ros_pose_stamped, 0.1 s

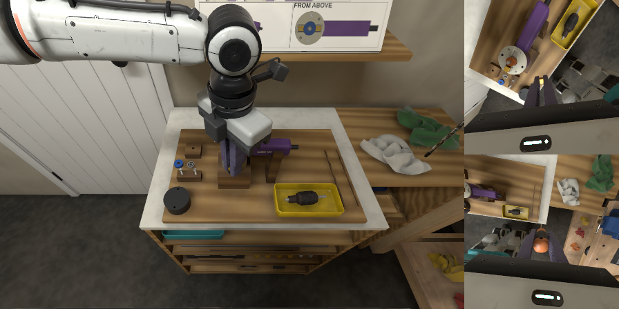R 403 -373 391, 0 0 -100, 0 -100 0, 33. L 402 -1 189, 1 -1 -100, -75 -66 0, 10. Base. Head 0 52. Camera 145 0 561, 62 0 -79, 0 -100 0
right_pose: {position: {x: 0.4032, y: -0.3732, z: 0.3906}, orientation: {x: 1.000, y: -0.001, z: 0.000, w: 0.000}}
right_gripper: {position: 0.0325}
left_pose: {position: {x: 0.4022, y: -0.0005, z: 0.1894}, orientation: {x: 0.911, y: -0.412, z: 0.004, w: 0.002}}
left_gripper: {position: 0.0100}
base: {forward: 0.0000, left: 0.0000, turn_left: 0.000}
head: {pan: 0.002, tilt: 0.908}

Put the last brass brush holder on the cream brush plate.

right_pose: {position: {x: 0.4033, y: -0.3732, z: 0.3908}, orientation: {x: 1.000, y: -0.001, z: 0.000, w: 0.000}}
right_gripper: {position: 0.0001}
left_pose: {position: {x: 0.4134, y: -0.0028, z: 0.2179}, orientation: {x: 0.877, y: -0.481, z: 0.002, w: -0.001}}
left_gripper: {position: 0.0061}
base: {forward: 0.0000, left: 0.0001, turn_left: 0.000}
head: {pan: 0.002, tilt: 0.905}
